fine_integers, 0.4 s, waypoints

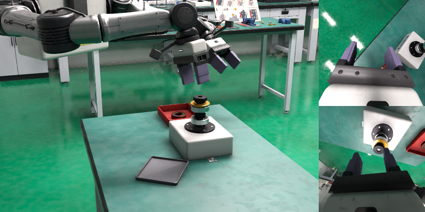R 661 -25 213, 25 5 -97, -95 20 -24, 56. L 579 255 188, 80 2 -60, 3 -100 0, 72. Base. Camera 1361 -900 521, -65 68 -33, 73 69 -2
66100,-2509,21277,-18455,22512,-1838,5608,57921,25489,18761,-28022,-403,-13929,7164,0,0,0

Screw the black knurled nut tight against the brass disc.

66301,-8016,23830,-20084,17109,-5165,5608,57909,25474,18752,-28028,-380,-13935,7164,2,-1,0
